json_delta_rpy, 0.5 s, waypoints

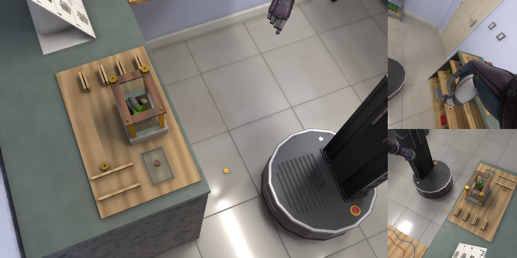R 271 -332 1057, -1 0 -100, 63 77 0, 24, tips 12 14 104, 12 65 106, 5 36 62, -8 33 56, -18 33 50. Base. Camera 797 365 2066, -14 -39 -91, -95 30 2

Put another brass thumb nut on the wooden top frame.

{"arm": {"position": {"x": 0.1, "y": 0.5, "z": -126.1}, "thumb": {"thumb_x": 0.0, "thumb_y": -0.3, "thumb_z": -0.2}, "index": {"index_x": 0.0, "index_y": -0.4, "index_z": 0.0}, "middle": {"middle_x": 0.0, "middle_y": 0.1, "middle_z": 0.2}, "ring": {"ring_x": 0.0, "ring_y": -0.1, "ring_z": 0.0}, "little": {"little_x": 0.3, "little_y": 0.0, "little_z": -0.4}}, "base": {"forward": 0.2, "left": 0.0, "turn_left": 0.0}}
